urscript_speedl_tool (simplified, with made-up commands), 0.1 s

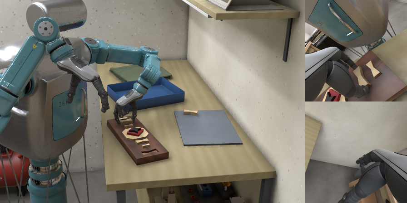R -180 434 1034, 0 100 0, 91 0 -41, 96, tips 15 -12 123, 21 106 124, 4 106 125. L -109 721 1534, -1 100 -1, 92 1 40, 32, tips 16 -14 124, 15 -78 125, 6 -45 63. Base. Camera 1588, 0 38 92, 100 -1 0

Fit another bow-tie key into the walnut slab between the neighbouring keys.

right: speedl(in_tool([0.000, 0.000, 0.000, 0.00, 0.00, 0.00]), a=5)
right: rq_move(0)
right: set_thumb([0.000, 0.000, 0.000])
right: set_index([0.000, 0.000, 0.000])
right: set_middle([0.000, 0.000, 0.000])
left: speedl(in_tool([0.000, 0.000, -0.014, 0.00, 0.00, 0.00]), a=5)
left: rq_move(168)
left: set_thumb([0.000, 0.162, 0.020])
left: set_index([-0.018, -0.163, 0.021])
left: set_middle([0.000, 0.000, 0.000])
set_base([0.000, 0.000, 0.00])
